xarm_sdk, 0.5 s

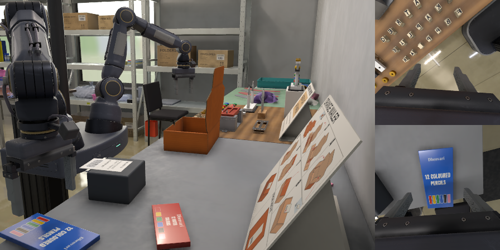R 400 -591 913, 0 0 -100, -17 -99 0, 110. L 311 503 973, 0 0 -100, -71 -71 0, 70. Base. Camera 837 -1050 1195, -30 92 -24, 95 31 1
right.set_servo_cartesian([400.3, -591.2, 913.3, -180.0, 0.2, -9.6])
right.set_gripper_position(849)
left.set_servo_cartesian([311.1, 503.1, 972.5, -179.8, 0.1, -44.9])
left.set_gripper_position(542)
base.move(0.0, 0.0, 0.0)

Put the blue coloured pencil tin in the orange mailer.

right.set_servo_cartesian([398.4, -595.1, 872.9, -180.1, 0.2, -9.7])
left.set_servo_cartesian([311.2, 503.2, 972.5, -179.8, 0.1, -45.0])
